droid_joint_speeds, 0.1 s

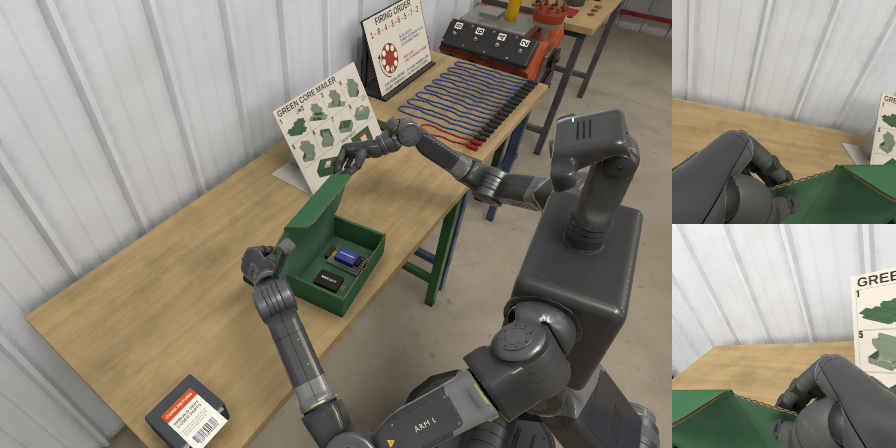R joints 49 34 -20 91 71 -60 41, 609 -157 998, 7 82 -57, 100 -3 7, 0, tips 15 40 124, 20 52 125, 4 52 125, -12 52 121, -28 49 109. L joints 55 48 -39 96 77 -46 53, 599 165 997, 11 -81 -57, -99 -9 -7, 0, tips 16 -40 124, 22 -52 126, 5 -53 125, -12 -52 122, -28 -49 109. Torso joints 249. Base. Camera 118 691 1796, 36 -61 -71, -86 -51 0

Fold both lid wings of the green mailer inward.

[-0.34, 0.01, 0.04, 0.68, -1.14, 0.09, 1.20, 1.00, 0.000, 0.000, 0.000, 0.000, 0.000, 0.000, 0.000, 0.000, 0.000, 0.000, 0.000, 0.000, 0.000, 0.000, 0.000, -0.30, 0.00, 0.12, 0.65, -1.50, -0.22, 1.64, 1.00, 0.000, 0.000, 0.000, 0.000, 0.000, 0.000, 0.000, 0.000, 0.000, 0.000, 0.000, 0.000, 0.000, 0.000, 0.000, 0.000, 0.000, 0.000, 0.00]
